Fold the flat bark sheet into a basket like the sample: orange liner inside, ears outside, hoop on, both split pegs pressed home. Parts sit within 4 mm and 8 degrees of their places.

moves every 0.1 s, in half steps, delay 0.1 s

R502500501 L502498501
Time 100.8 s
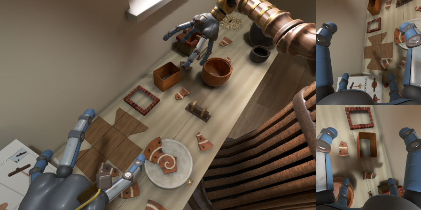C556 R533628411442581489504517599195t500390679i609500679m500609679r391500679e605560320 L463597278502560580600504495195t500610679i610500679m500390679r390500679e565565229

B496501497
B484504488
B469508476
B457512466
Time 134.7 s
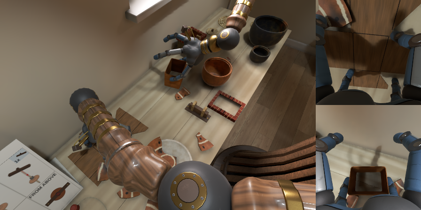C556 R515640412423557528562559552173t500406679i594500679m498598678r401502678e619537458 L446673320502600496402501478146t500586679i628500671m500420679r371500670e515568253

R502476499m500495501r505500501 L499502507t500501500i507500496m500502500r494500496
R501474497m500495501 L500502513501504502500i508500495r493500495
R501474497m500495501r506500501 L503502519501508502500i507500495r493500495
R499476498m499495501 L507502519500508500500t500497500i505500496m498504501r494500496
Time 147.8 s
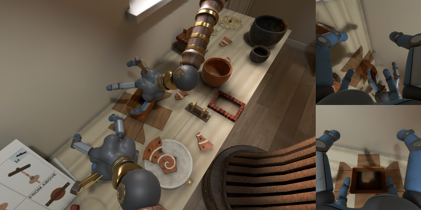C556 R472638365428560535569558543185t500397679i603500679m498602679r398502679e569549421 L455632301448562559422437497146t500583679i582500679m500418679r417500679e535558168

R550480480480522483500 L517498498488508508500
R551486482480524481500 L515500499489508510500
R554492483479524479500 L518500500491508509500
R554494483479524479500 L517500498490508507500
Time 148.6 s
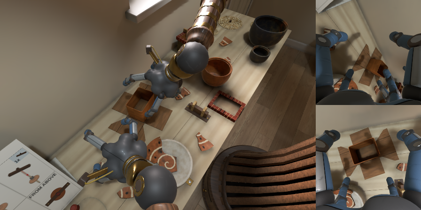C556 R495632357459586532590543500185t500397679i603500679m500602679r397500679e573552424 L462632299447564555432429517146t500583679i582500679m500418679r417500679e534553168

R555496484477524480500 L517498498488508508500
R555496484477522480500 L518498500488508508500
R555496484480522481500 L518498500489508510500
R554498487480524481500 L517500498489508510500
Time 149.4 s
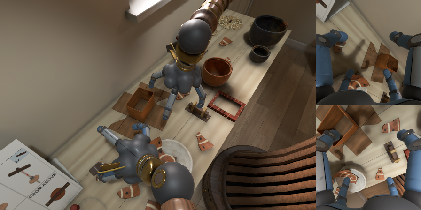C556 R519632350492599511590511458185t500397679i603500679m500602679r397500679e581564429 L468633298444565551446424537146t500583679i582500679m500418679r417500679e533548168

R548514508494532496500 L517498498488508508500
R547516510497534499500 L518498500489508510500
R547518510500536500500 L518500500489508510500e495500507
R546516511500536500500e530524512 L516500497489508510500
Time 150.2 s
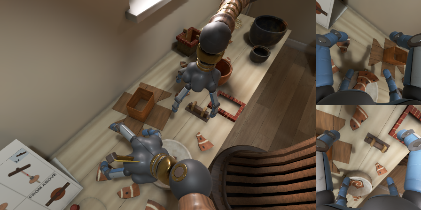C556 R539639353498600506555506417185t500397679i603500679m500602679r397500679e596574437 L475633296441566547462426555146t500583679i582500679m500418679r417500679e531544169

R546518511499534498500 L517498498489508510500
R547518510500536500500e540526509 L517500498490508507500
R546516511498536501500e531498518 L516500497490506507500
R547516510498534501500e530492521 L516500497489506510500
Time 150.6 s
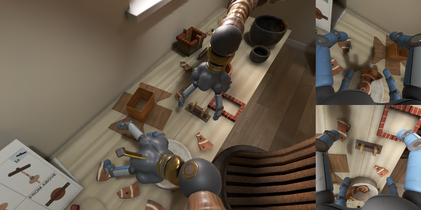C556 R549643355499600505530505405185t500397679i603500679m500602679r397500679e606580439 L478633296439565546471428563146t500583679i582500679m500418679r417500679e530542170

R548516512499536498500e538510515 L517500498489508510500
R546516511497536499500 L517498498489508510500
R546516511498534501500 L516500497488508508500
R547518510500534500500 L518500496488508508500
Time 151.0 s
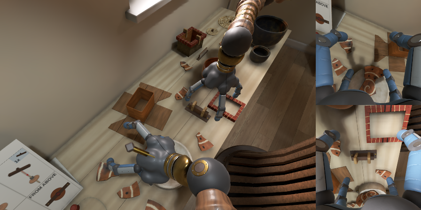C556 R559647358500600503502503400185t500397679i603500679m500602679r397500679e615582443 L481633295437564544480432570146t500583679i582500679m500418679r417500679e529540172

R547516510500536500500 L517500498489508510500
R547516510498536501500 L517500498489508510500
R547516510498536501500 L516500497490508507500
R547516510497536499500 L516498497489506510500
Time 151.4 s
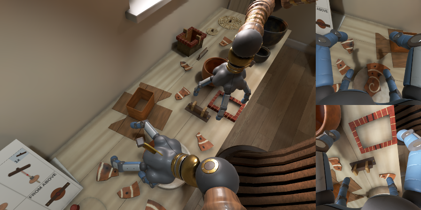C556 R569651360500600503475502403185t500397679i603500679m500602679r397500679e628589444 L485634294436564542489437577146t500583679i582500679m500418679r417500679e527538174

R546516511497536499500 L516500497489506510500
R546516511500534500500 L517502498490508507500
R540514509500530500500 L514500497490508507500
R535512507500526500500 L513500498492506506500
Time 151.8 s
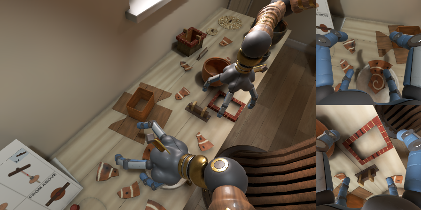C556 R579655362500600501449501414185t500397679i603500679m500602679r397500679e643594443 L488634294434563541497443582146t500583679i582500679m500418679r417500679e526536176

R527508505500518500500 L510500497494504505500
R517506503500512500500
L504498498
hold
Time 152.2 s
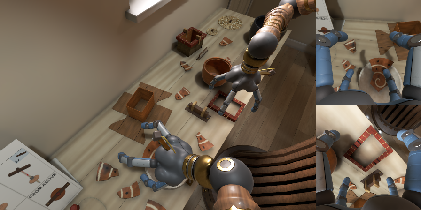C556 R585657364500600500436500423185t500397679i603500679m500602679r397500679e652596442 L490634293433562541502447585146t500583679i582500679m500418679r417500679e525535177

hold
hold
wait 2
R504500498 L501498497
hold
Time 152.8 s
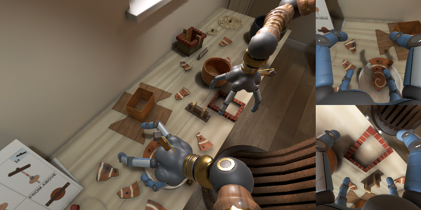C556 R585657364500600501436500423185t500397679i603500679m500602679r397500679e652596442 L490634293433562540502447585146t500583679i582500679m500418679r417500679e525535177

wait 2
Rt500511501i493500500m500487502r507500500
Rt500511501
Rt500511501i493500500m500488501r507500500
Rt500510500i495500500m500491500r505500500
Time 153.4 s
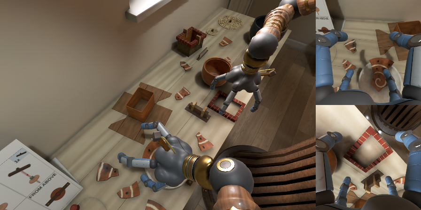C556 R585657363500600501436500423168t500406680i598500679m500593680r402500679e652596442 L490634293433562540502447585146t500583679i582500679m500418679r417500679e525535177

Rt500509500i496500500m500492500
Rt500508499m500492499
Rt500508499m500493499
Rt500508498m500494498
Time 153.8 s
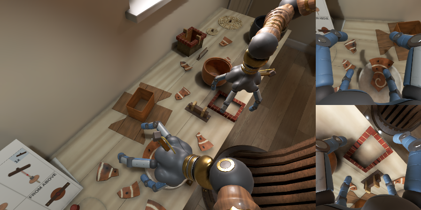C556 R585657363500600501436500423147t500417680i593500679m500583680r407500679e652596442 L490634293433562540502447585146t500583679i582500679m500418679r417500679e525535177

Rt500505499m500497499
Rt500501500
hold
hold
R499530503
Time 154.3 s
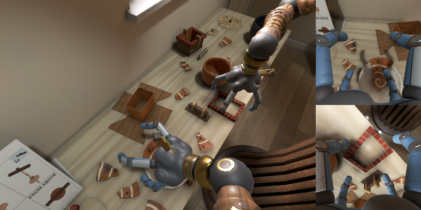C556 R585657363500600501436500423135t500423679i593500679m500577679r407500679e652596442 L490634293433562540502447585146t500583679i582500679m500418679r417500679e525535177

R497560504500498500500
R499562503
R501550502498500501500
R500534500
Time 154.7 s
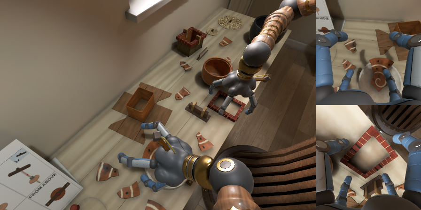C556 R585667364500600501437501423135t500423679i593500679m500577679r407500679e653597442 L490634293433562540502447585146t500583679i582500679m500418679r417500679e525535177

R502520499
R502508499e504508494
R502502499 L502500499
hold
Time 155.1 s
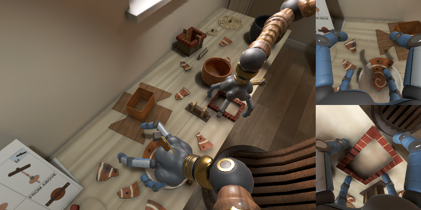C556 R584672364500600500437500423135t500423679i593500679m500577679r407500679e655599441 L490634293433562540502447585146t500583679i582500679m500418679r417500679e525535177

hold
Rt500496500i497500500m500497500r503500500
Rt500502500i491500500m500491500r509500500
Rt500506500i488500500m500488500r512500500
Ri488500500m500488500r512500500
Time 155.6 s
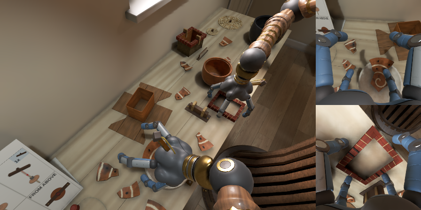C556 R584673364500600500437500423134t500421679i589500679m500575679r410500679e655599441 L490634293433562540502447585146t500583679i582500679m500418679r417500679e525535177

Ri487500500m500488500r512500500
Rt500502500i488500500m500488500r512500500
Rt500503500i500501500m500501500r500500501
Rt500507500r499501500
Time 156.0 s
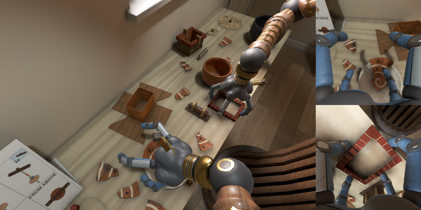C556 R584673364500600500437500423116t500428679i580499679m500564679r420499679e655599441 L490634293433562540502447585146t500583679i582500679m500418679r417500679e525535177

Rt500512500
Rt500502500i499501500m501499500
Rt500508499i481499500m501480497r518500500
Rt500518495i464499495m500462490r536500496
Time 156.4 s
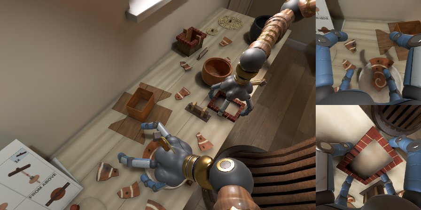C556 R585672364500600500437500423114t500435679i581500679m500568679r418500679e655599441 L490634293433562540502447585146t500583679i582500679m500418679r417500679e525535177

R502494499t500528492i452500491m500452484r547500492
R497464499t500529492i453502491m500455485r546502492
R491432500500504500500
R475422499500512500500
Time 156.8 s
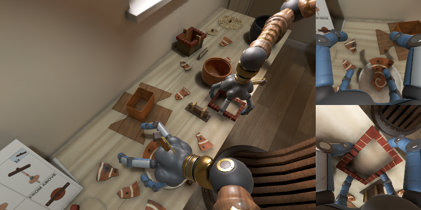C556 R584669364500600500437500423110t500434679i578499679m500564679r421499679e654598441 L490634293433562540502447585146t500583679i582500679m500418679r417500679e525535177

R456426497500518500500t500528493e428476513
R438434497500522500500e397446526
R425442497500526500500e391438522
R418458496500530500500e401454506
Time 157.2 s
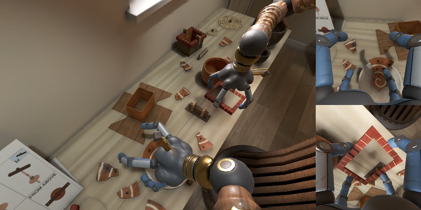C556 R575653364500600500427500431110t500435679i578499679m500564679r421499679e641592444 L490634293433562540502447585146t500583679i582500679m500418679r417500679e525535177

R416472497500532500500e420484488
R414484498501534502500e433500477
R413490496499534503500e429478486
R411494497499532503500i454503491r546503492e429474486
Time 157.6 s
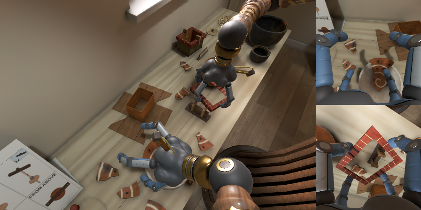C556 R556647363501600500413501451110t500435679i578499679m500564679r421499679e622587443 L489634293433562540502447585146t500583679i582500679m500418679r417500679e525535177

R408494498501532502500e435492476
R410492497501534502500e439502467
R412492498499534503500e444500467
R412494498499534503500
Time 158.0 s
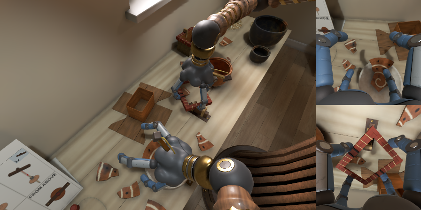C556 R535645362501600500403501475110t500435679i578499679m500564679r421499679e606584437 L489634293433562540502447585146t500583679i582500679m500418679r417500679e525535177

R412494498501534502500 L507498505499502503500
R412494498502534504500 L528500535493506508500
R411494499502532504500 L551504568487508511500e455532586
R411496501502532504500 L563506587484510512500e451544609
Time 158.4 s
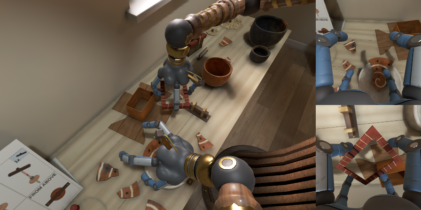C556 R515644362501600500400501502110t500435679i578499679m500564679r421499679e594583429 L492634296432561541505449586146t500583679i582500679m500418679r417500679e523536181

R411498501500534504500i454504491m500456486r546504492 L566506588482512513500
R411498501499534503500e445482456 L565506586485512514500
R415498499501532502500e444476454 L564504585485512514500
R424502499502528504500e451482455 L563504583485510514500
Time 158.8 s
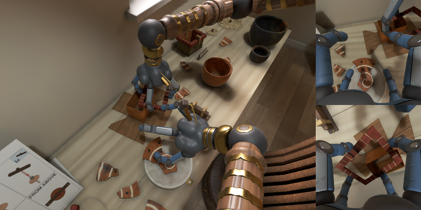C556 R495644361501600499404502527110t500435679i578500679m500564679r421500679e581580419 L505636315430559539517461590146t500583679i582500679m500418679r417500679e513545206

R437506499502524504500e462490459 L563506583485510514500
R461506501502516504500e475494472 L564506585484512512500
R483506502502508504500 L561506584484512512500
R497504504 L549508576485510514500
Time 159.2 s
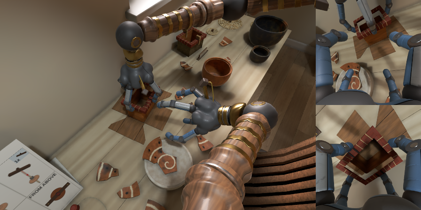C556 R481645361501600500410501544110t500435679i578500679m500564679r421500679e572577411 L518637333427557538529475592146t500583679i582500679m500418679r417500679e510553235

L531514567486510513500
L501524553487510511500
Rt500527493i454504491r546505492 L472530538487510511500
L458532527487510511500
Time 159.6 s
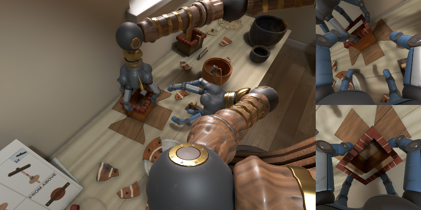C556 R480645361500600500411500545110t500435679i578500679m500564679r421500679e572577411 L524641349424554538538489592146t500583679i582500679m500418679r417500679e513556256

L456532524488510508500
R501498497 L467524519494508505500
L480514510497504504500
L493506504498502501500
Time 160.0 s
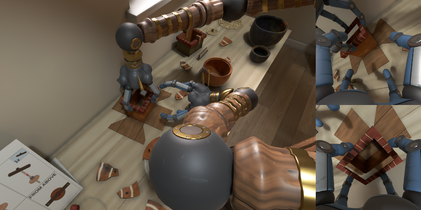C556 R480646361500600500411500545110t500435678i578500679m500564679r421500679e572578411 L515648355423551538544499590146t500583679i582500679m500418679r417500679e513554262

hold
R502498499 L501498497
hold
hold
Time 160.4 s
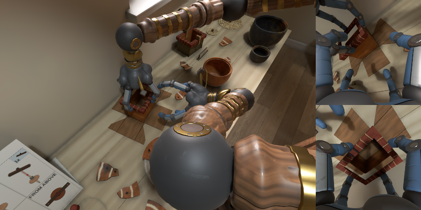C556 R480645361500600500411500545110t500435678i578500679m500565679r421500679e572577411 L514649355423551538545500589146t500583679i582500679m500418679r417500679e513554262

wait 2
R503496496
hold
R501498497t500526494i454505491m499456486
hold
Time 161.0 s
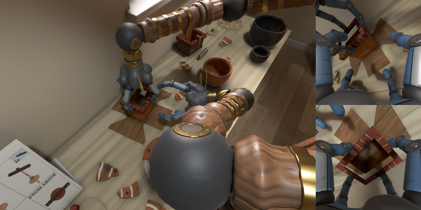C556 R480645361500600500411500545110t500435678i578500679m500565679r421500679e572577411 L514649355423552538545500589146t500583679i582500679m500418679r417500679e513554262

hold
R498510501494500487500 L493516504497500495500
R496522502489500477500 L482532509496500491500
R494526501487500473500 L478534509495500489500
R494524501489500477500t500525494r546506492 L484530508496502491500e500508491
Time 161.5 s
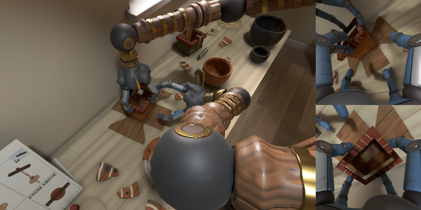C556 R480648361509599496411510545110t500435678i578500679m499565679r421500679e569577406 L512652356425555537545500590146t500583679i582500679m500418679r417500679e513555262

R497516499491500482500 L489520505
R501508497495500489500 L490512503
R505510497 L489506505
L484502508
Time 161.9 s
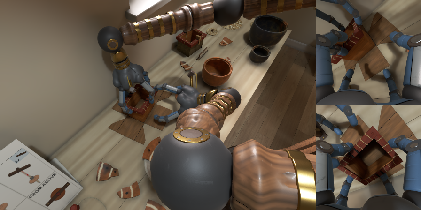C556 R479651361523597488414525544110t500435678i578500678m499565679r421500679e563574398 L509658358427558537545500589146t500583679i582500679m500418679r419500679e514556261

L487500504500500500500r497500500
L489498501r498501500
L494498501
L494494501r499500500
